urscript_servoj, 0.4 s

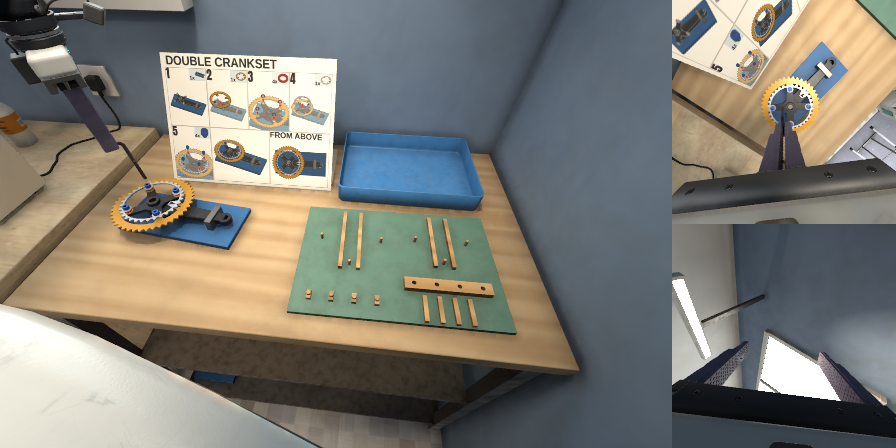R joints 167 -6 147 9 88 57 -125, 385 -15 1883, 63 71 32, 44 2 -90, 128. L joints 99 75 -83 64 -95 106 -41, 424 615 1054, 0 -1 -100, -49 -87 1, 5. Torso joints 391. Base. Head 22 48. Camera 143 30 1359, 62 26 -74, 38 -92 0
servoj([2.9174, -0.1115, 2.5724, 0.1495, 1.5418, 1.0006, -2.1761]) # right
rq_move(0) # right
servoj([1.7352, 1.3134, -1.4465, 1.1092, -1.6558, 1.8490, -0.7195]) # left
rq_move(246) # left
set_torso([0.391])
set_base([0.000, 0.000, 0.0000])
set_head([0.3915, 0.8361])

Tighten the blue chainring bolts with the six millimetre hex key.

servoj([2.9179, -0.1116, 2.5728, 0.1514, 1.5422, 1.0005, -2.1775]) # right
servoj([1.7032, 1.2989, -1.4494, 1.0116, -1.6823, 1.8031, -0.5842]) # left
rq_move(253) # left
set_base([0.000, 0.000, 0.0004])
